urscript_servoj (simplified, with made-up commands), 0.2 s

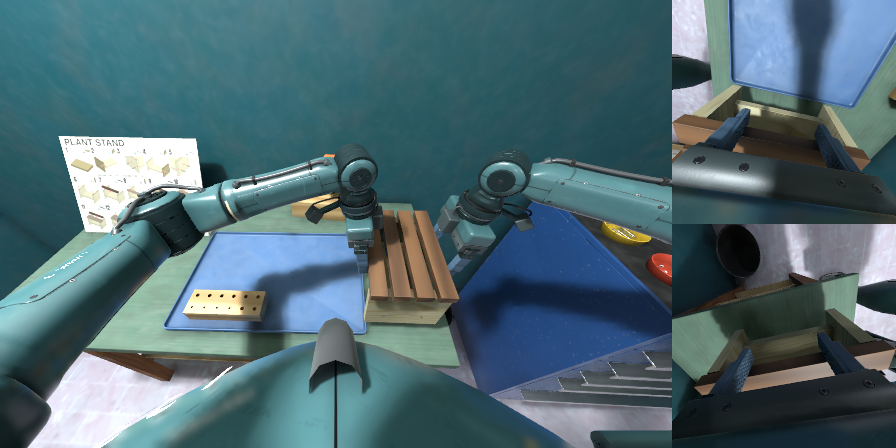R joints 83 61 -89 113 90 -80 -36, 416 -235 157, 0 14 -99, -100 4 0, 90. L joints 73 8 -77 90 76 -93 -14, 426 -59 158, -1 -14 -99, 100 -4 -1, 90. Torso joints 406. Base. Head 0 45. Camera 111 0 556, 71 0 -71, 0 -100 0
right: servoj([1.4535, 1.0616, -1.5539, 1.9769, 1.5681, -1.4013, -0.6245])
right: rq_move(47)
left: servoj([1.2822, 0.1477, -1.3406, 1.5673, 1.3221, -1.6159, -0.2439])
left: rq_move(45)
set_torso([0.406])
set_base([0.000, 0.000, 0.0000])
set_head([-0.0008, 0.7870])

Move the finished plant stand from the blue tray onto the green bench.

right: servoj([1.4223, 1.1170, -1.5484, 1.9748, 1.5687, -1.3612, -0.6889])
left: servoj([1.2665, 0.0582, -1.3544, 1.5083, 1.2874, -1.5686, -0.2109])
left: rq_move(46)
set_base([0.000, 0.000, 0.0002])
